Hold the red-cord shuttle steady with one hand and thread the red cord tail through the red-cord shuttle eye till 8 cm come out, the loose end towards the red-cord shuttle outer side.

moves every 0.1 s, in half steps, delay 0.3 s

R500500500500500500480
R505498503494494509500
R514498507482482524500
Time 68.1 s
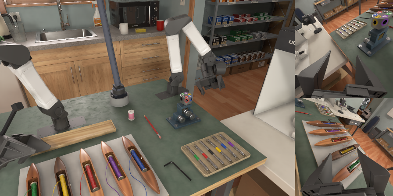C530 R419607358590532470490448415075 L575609452503538408413546517075

R521496512467472541500
R525494515457464551500
R525494515454460556500
R525496513453460558500
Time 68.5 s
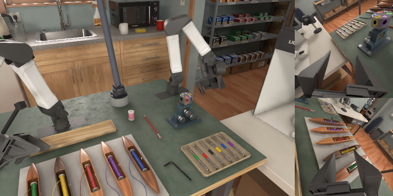C530 R421607359589538475502442418055 L575609452503538408413546517075

R523498512453460558500
R522498510451460559500
R520500508452460556500
R520502510452460555500
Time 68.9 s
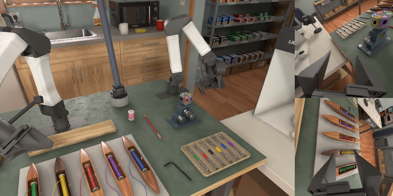C530 R426607363576563482544430444055 L575609452503538408413546517075

R522504510451458553500
R527506511451456553500
R531514514453456552500
R536520517455454550500
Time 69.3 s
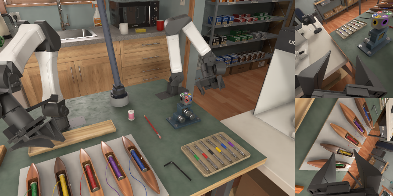C530 R431608365554581477580442482055 L575609452503538408413546517075

R538524519458454547500
R535526520465456542500
R529528521474464534500
R520528520483474526500
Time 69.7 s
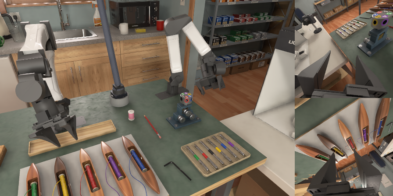C530 R438610368534587464593474524055 L575609452503538408413546517075

R509520515491484516500
R503512505
hold
R498506500
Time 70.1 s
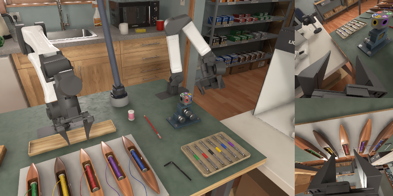C530 R443615371524587457589499546055 L575609452503538408413546517075

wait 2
R501518494502502502500
R506532489504506499500
R509548484505508497500
R510556480505510497500
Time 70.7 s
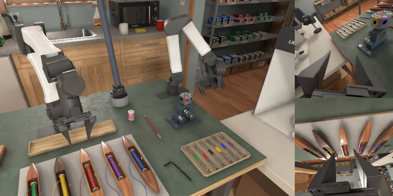C530 R443616371524587456588500548055 L575609452503538408413546517075

R509562482504508497500
R506560489
R501550496
R502536500
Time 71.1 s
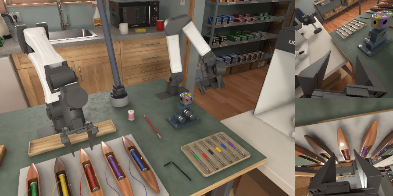C530 R445624368523588458590497543055 L575609452503538408413546517075

R500522502
hold
hold
hold
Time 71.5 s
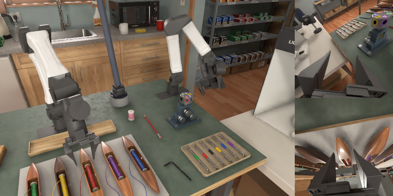C530 R446632367523587457590497543055 L575609452503538408413546517075

hold
R498508502502502500460
R498508502502502500460
R498506502502500500460
R498506502502500500490
R498506502502500500490
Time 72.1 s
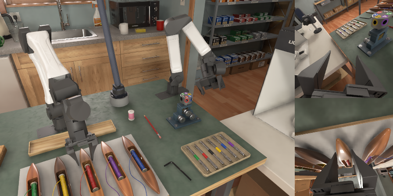C530 R446632366523587457591497542034 L575609452503538408413546517075

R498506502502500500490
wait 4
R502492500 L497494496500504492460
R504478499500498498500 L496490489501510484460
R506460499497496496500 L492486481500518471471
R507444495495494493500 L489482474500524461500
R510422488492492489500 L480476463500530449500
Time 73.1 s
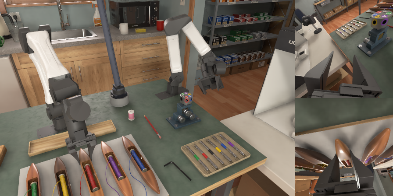C530 R446632367523588458590497543034 L574608451502538408414548518048

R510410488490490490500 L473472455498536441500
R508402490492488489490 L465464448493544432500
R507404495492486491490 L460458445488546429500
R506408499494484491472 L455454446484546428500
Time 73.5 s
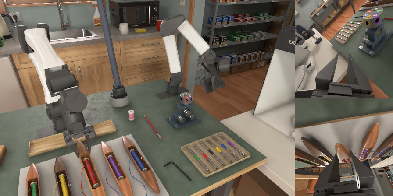C530 R446623368526587459589495546035 L571605446496538408433568531030

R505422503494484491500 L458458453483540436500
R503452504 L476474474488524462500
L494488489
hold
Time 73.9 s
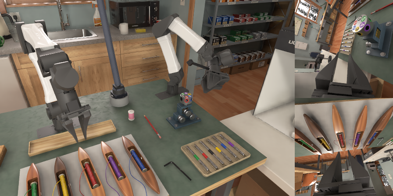C530 R447606367535584458583492555012 L561597435483534408481591537030

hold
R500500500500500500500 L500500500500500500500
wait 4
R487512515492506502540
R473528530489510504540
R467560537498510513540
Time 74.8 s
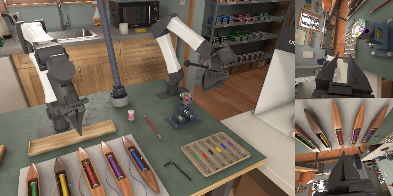C530 R447603367537583458582492556000 L559596433480533408492593535030

R475578527510506520520
R485560515511504516500
R493530507
hold
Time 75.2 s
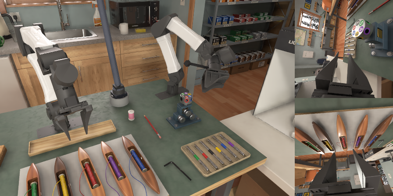C530 R443610372530584454585498552055 L559596433480533408492593535030

hold
hold
R503518495504504499500
R506532491506506499500
R509548486507508496500
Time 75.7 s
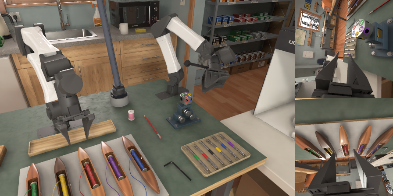C530 R442615374526587457586500552055 L559596433480533408492593535030

R511556484505510497500
R509562486505508497500
R506562491504506499500
R503552495
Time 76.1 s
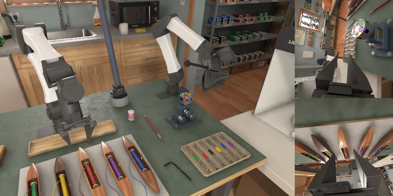C530 R443621371525588459587498549055 L559596433480533408492593535030

R502538498502502500500
R500522498
R498512500
hold
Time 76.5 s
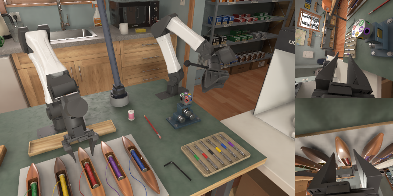C530 R445631369525588459589496546055 L559596433480533408492593535030

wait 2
R498506502502500500460
R498506502502500500460
R496506503502500500460
R496506503502500500466
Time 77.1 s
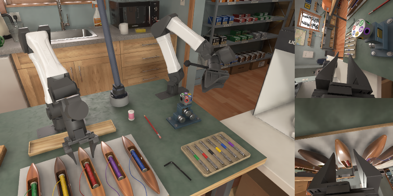C530 R445633369525588459589496546055 L559596433480533408492593535030

hold
hold
hold
hold
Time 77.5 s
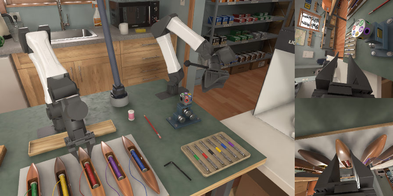C530 R445633369525588460589496546034 L559596433480533408492593535030

R500490500500500500500 L497494495496504493500
R502472500498498498500 L491488487495510485500
R504448499495494495500 L482480479491516475500
R507422493492492491500 L474472471485524466500
R512394489490488490500 L463466458479532455500
R512374487489484488500 L455462450472538451500
R515364493489478484500 L444458442465544446500
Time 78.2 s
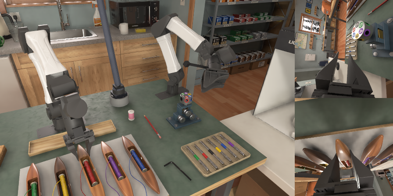C530 R444630371525589461588496547034 L557594431477532408500594533030

R518364496486472482500 L436456437460548443500
R521372504485466478500 L428452435454548442500
R526382509485460476500 L424452434450546445500
R535392513482452473500 L414450429445546450500
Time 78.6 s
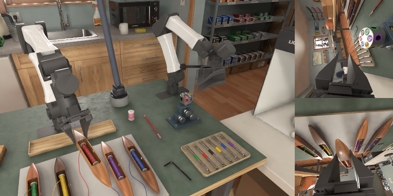C530 R445609370534586461582492556034 L547588423462525411535593511030

R544402516482446471500 L409452422442544453500
R549408519481440467500 L402460420438544457500
R551412518479436465500 L400472420439542461500
R551422518479438465500 L400492420442536467500
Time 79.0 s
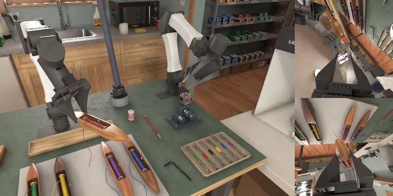C530 R450589373555577468563487576034 L532579410441515421562571467030

R549428519481440465500 L402506420445532472500
R544436516484448469500 L414522427457526478500
R540442515484454471500 L428530437464520483500
R533450514485462476500 L447530449473512487500
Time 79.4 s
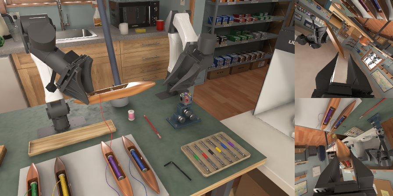C530 R459574377578561489524487596034 L512574395423503436561532428030

R525460513490470482500 L462526463480508492500
R518468509493478485500 L474518473487506495500
R512476508496486489500 L484510481
R509482506 L491504487
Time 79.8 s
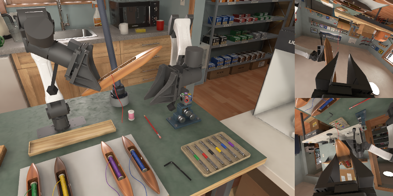C530 R465565381587548510492494599034 L498579383415499448552506415030

L496500493496500499500
R507486503497496495500
hold
hold
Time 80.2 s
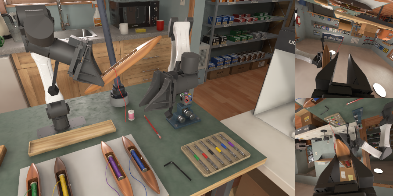C530 R467563382588544517483497598034 L495582380413499450550501413030

hold
hold
hold
hold
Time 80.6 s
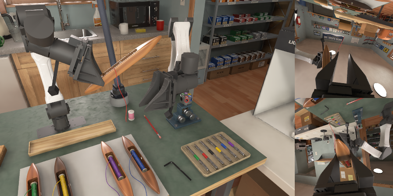C530 R467563382588544517483497598034 L495582380413499450550500413030

hold
hold
hold
hold
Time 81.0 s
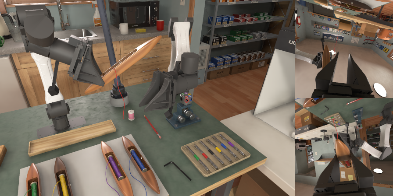C530 R467563382588544517483497598034 L495582380413499450550500413030

hold
hold
hold
hold
